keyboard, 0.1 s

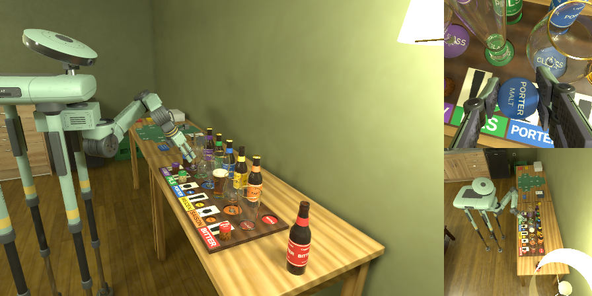R -153 436 1145, 41 85 34, 63 0 -77, 39. Base. Camera 602, 1 33 95, 100 -2 0

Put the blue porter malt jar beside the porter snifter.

> d4 f13 s15 x11
